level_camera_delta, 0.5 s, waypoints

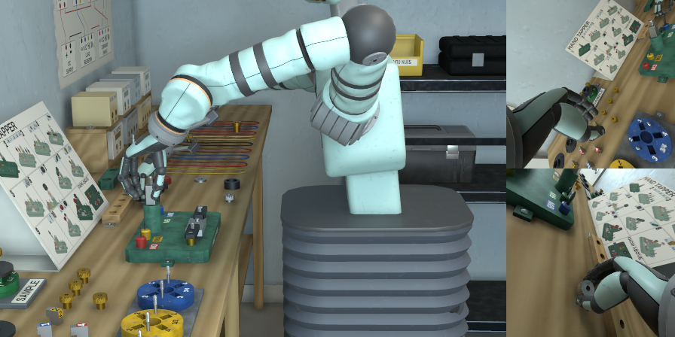R -264 603 1995, 0 100 0, -69 0 -72, 22, tips 13 21 104, 20 56 105, 5 56 105. L -187 400 1362, 0 100 0, 92 0 -39, 19, tips 13 -23 105, 20 -55 105, 5 -55 105. Base. Camera 617, 0 26 97, 100 1 0

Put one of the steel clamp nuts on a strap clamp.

R500492500500500500485t501507499i500496499m500497499 L500500500500500500501t500500500m500499500 B500500500
